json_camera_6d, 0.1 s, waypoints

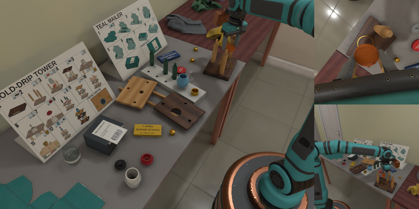R 364 -296 1220, 0 70 71, -93 26 -26, 59. Camera 821, 0 -70 -72
{"arm": {"position": [0.364, -0.296, 1.220], "rotation": [0.367, 0.662, -0.653, -0.930, 0.258, -0.261], "gripper": 0.059}}

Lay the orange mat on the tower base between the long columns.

{"arm": {"position": [0.367, -0.267, 1.258], "rotation": [0.315, 0.676, -0.666, -0.949, 0.226, -0.219], "gripper": 0.053}}
